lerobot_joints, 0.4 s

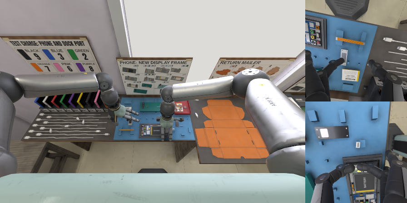R joints 79 19 -112 98 -69 -13 -11, 433 -85 11, -3 -5 -100, -100 1 3, 3, tips 0 -12 129, 23 78 145, 0 9 130, -23 79 144. L joints 82 41 -106 108 -72 -11 72, 458 193 72, -1 -1 -100, -10 99 -1, 61, tips 0 40 145, 23 -103 129, 0 -38 147, -23 -103 129. Torso joints 806. Base. Head 0 54. Camera 128 1 721, 59 0 -81, 0 -100 0
{"right_j1.pos": 78.5, "right_j2.pos": 19.0, "right_j3.pos": -112.1, "right_j4.pos": 97.6, "right_j5.pos": -69.0, "right_j6.pos": -13.3, "right_j7.pos": -10.9, "right_grip.pos": 3, "right_thumb_x.pos": 0.0, "right_thumb_y.pos": -11.9, "right_thumb_z.pos": 128.7, "right_index_x.pos": 23.0, "right_index_y.pos": 78.3, "right_index_z.pos": 144.9, "right_middle_x.pos": 0.0, "right_middle_y.pos": 9.0, "right_middle_z.pos": 130.5, "right_ring_x.pos": -23.0, "right_ring_y.pos": 78.8, "right_ring_z.pos": 144.5, "left_j1.pos": 82.5, "left_j2.pos": 40.8, "left_j3.pos": -105.5, "left_j4.pos": 107.8, "left_j5.pos": -71.7, "left_j6.pos": -11.2, "left_j7.pos": 71.9, "left_grip.pos": 48, "left_thumb_x.pos": 0.0, "left_thumb_y.pos": 40.3, "left_thumb_z.pos": 145.2, "left_index_x.pos": 23.0, "left_index_y.pos": -102.9, "left_index_z.pos": 128.7, "left_middle_x.pos": 0.0, "left_middle_y.pos": -38.0, "left_middle_z.pos": 146.5, "left_ring_x.pos": -23.0, "left_ring_y.pos": -102.5, "left_ring_z.pos": 129.1, "t1.pos": 806.4, "forward.pos": 0.0, "left.pos": 0.0, "turn_left.pos": 0.0, "pan.pos": 0.0, "tilt.pos": 53.9}

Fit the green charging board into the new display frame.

{"right_j1.pos": 78.5, "right_j2.pos": 17.5, "right_j3.pos": -112.7, "right_j4.pos": 97.4, "right_j5.pos": -70.3, "right_j6.pos": -14.9, "right_j7.pos": -8.5, "right_grip.pos": 0, "right_thumb_x.pos": 0.0, "right_thumb_y.pos": -8.8, "right_thumb_z.pos": 126.9, "right_index_x.pos": 23.0, "right_index_y.pos": 78.2, "right_index_z.pos": 145.0, "right_middle_x.pos": 0.0, "right_middle_y.pos": 2.9, "right_middle_z.pos": 127.7, "right_ring_x.pos": -23.0, "right_ring_y.pos": 78.1, "right_ring_z.pos": 144.8, "left_j1.pos": 82.5, "left_j2.pos": 40.7, "left_j3.pos": -105.5, "left_j4.pos": 107.7, "left_j5.pos": -71.7, "left_j6.pos": -11.1, "left_j7.pos": 71.9, "left_grip.pos": 48, "left_thumb_x.pos": 0.0, "left_thumb_y.pos": 39.7, "left_thumb_z.pos": 145.2, "left_index_x.pos": 23.0, "left_index_y.pos": -102.5, "left_index_z.pos": 128.3, "left_middle_x.pos": 0.0, "left_middle_y.pos": -38.6, "left_middle_z.pos": 146.3, "left_ring_x.pos": -23.0, "left_ring_y.pos": -102.4, "left_ring_z.pos": 129.2, "t1.pos": 806.3, "forward.pos": 0.0, "left.pos": -0.2, "turn_left.pos": 0.0, "pan.pos": 0.1, "tilt.pos": 53.9}
